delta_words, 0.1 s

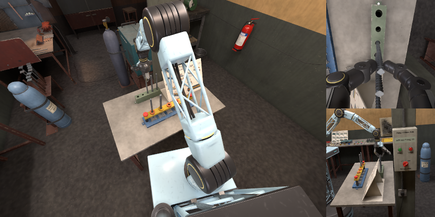R -146 682 791, -3 100 5, -48 -6 88, 10, tips 0 -18 177, 30 121 160, 0 15 179, -30 125 157. Camera 929, 0 82 58, 100 0 0

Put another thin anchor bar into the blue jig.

R down 1 close 10t500518490i500498501m500470483r500493506
